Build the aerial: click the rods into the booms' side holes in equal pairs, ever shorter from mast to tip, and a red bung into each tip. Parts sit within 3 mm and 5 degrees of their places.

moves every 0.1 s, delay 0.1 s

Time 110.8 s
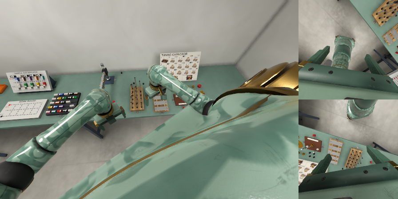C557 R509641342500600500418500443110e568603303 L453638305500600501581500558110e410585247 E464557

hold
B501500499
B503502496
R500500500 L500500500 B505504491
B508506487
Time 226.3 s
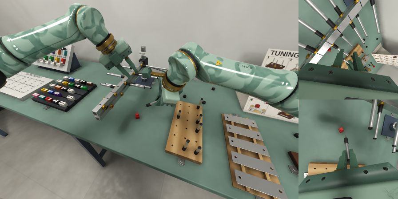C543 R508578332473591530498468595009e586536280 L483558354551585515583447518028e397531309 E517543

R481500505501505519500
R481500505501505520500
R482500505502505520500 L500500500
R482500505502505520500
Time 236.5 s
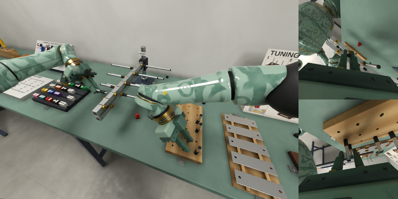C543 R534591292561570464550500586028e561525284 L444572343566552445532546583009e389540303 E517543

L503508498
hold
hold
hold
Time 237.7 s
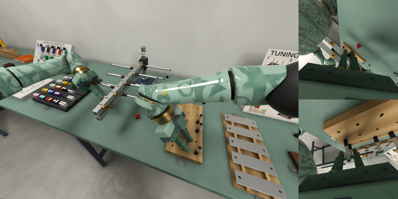C543 R534591292561570464550500586028e561525284 L451579340567550446530549582009e389543302 E517543

L513499494
L511499494
L504499497
L497499499
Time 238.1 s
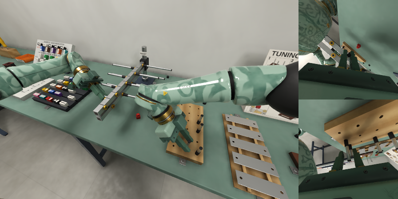C543 R534591292562570464550500586028e562525284 L452579340567551446530549582009e389543302 E517543

L497499500
L498499500
hold
hold
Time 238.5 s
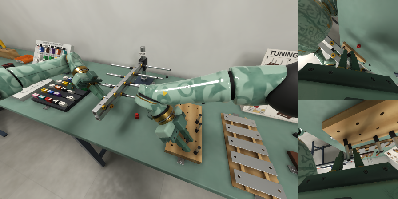C543 R534591292561570464550500586028e561525285 L450579340567550446530549582009e389543302 E517543

R500499500500500500472 L498499500500500500519
hold
hold
R500500499
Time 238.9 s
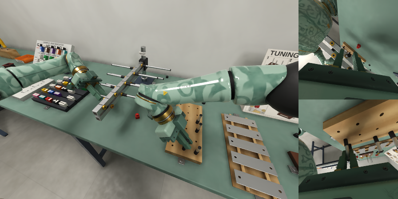C543 R534591292561570464550500586009e561525285 L450579340567550446530549582028e388543302 E517543

R500499499 L499499500
R500492499 L492497504
R500483500501500501500 L484495508501500500500
R500473501502500505500 L477494512507502503500
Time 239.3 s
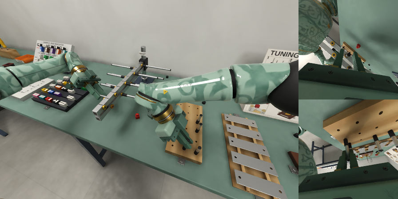C543 R534589292561570464550500586009e561524284 L448578341567550446530549582028e389543303 E517543

R499467504504501509500 L474494514513505506500
R495471512506501513500 L476493513515506508500
R489479520507500516500 L480492511516507508500
R483486524508499518500 L483490511516508508500
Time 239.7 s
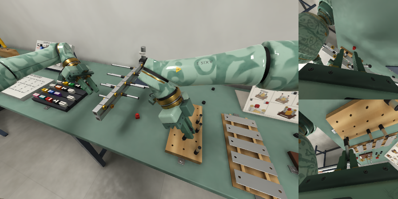C543 R532577296550581469551501586009e567516282 L438576347560564452532536588028e389539303 E517543

R479489524509500518500 L488486511515509508500
R477491522509500518500 L497483511515509508500
R476493521509499518500 L505482510514510508500
R476495520509498518500 L511483508514511508500
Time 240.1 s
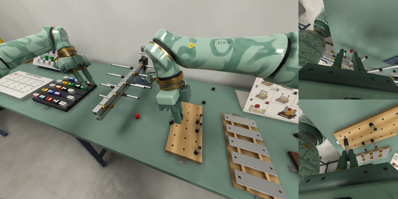C543 R523573306527594481549504587009e572518281 L434570352546580461540520589028e390533303 E517543

R476496519509498518500 L516485506513511507500
R475497517509499518500 L520486506512512506500
R475498516509499518500e507525503 L521487505511513506500
R475499515510498518500 L523489504511514506500
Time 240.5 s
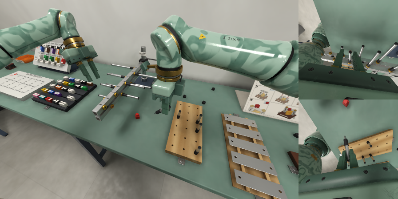C543 R514571313505600492547505588009e575524282 L440564355533589470551510585028e394528306 E517543

R475499514510498518500 L523490504510515505500
R475499513509498518500 L525490503510516504500
R475500512509498518500 L525491503509515503500
R476501511509497518500 L520493501506511502500
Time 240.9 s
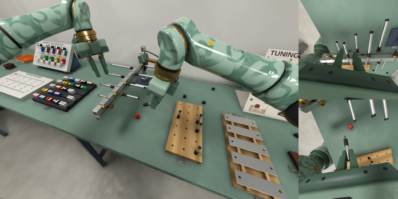C543 R503570320476597507543504590009e577534283 L452559357519596479571501571028e400523309 E517543

R476501510509497518500 L514495500
R476502510509497518500 L507498500501502500500
R477502509509498518500 L502499500
R476503509509498518500
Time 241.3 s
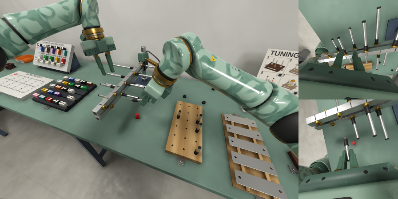C543 R494571325454588516538503592009e578547282 L457558357516597482576500565028e405521311 E517543

R476503509508497517500
R478503508506498512500
R482503506504499506500
R490502502502500502500
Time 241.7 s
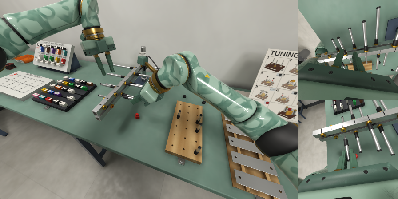C543 R483572329435572523535501594009e577559280 L457558357516597482576500565028e405521311 E517543

hold
R500500499
hold
hold
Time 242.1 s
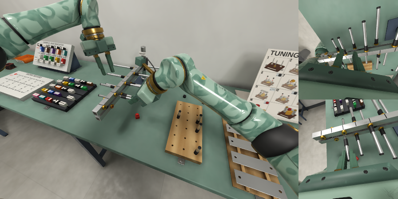C543 R482573330434571524535500594009e575561280 L457558357516597482576500565028e405521311 E517543

R498499500
R496498501
R492498503
R489499503e488501502
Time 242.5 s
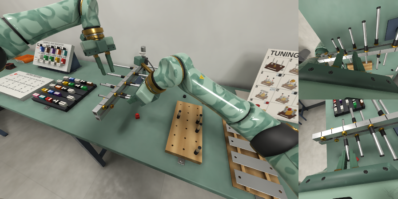C543 R481573330434571524535500594009e574560281 L457558357516597482576500565028e405521311 E517543

R487499504
R487500504
R488499504
R487499504
